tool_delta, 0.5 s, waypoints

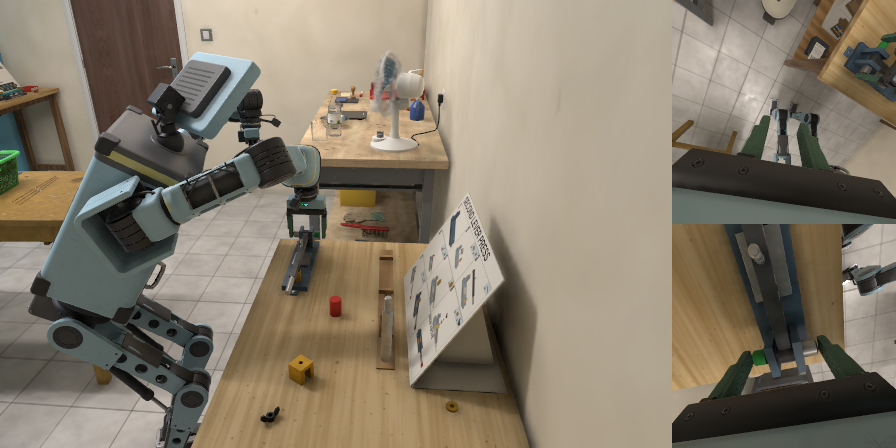R -95 676 1355, 0 100 0, -100 0 9, 89. L -276 522 1563, 3 98 -19, 17 -19 -97, 39. Base. Camera 732, 0 43 90, 100 1 0

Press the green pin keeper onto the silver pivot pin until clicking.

R501500500500500500503 L500500500 B500500500
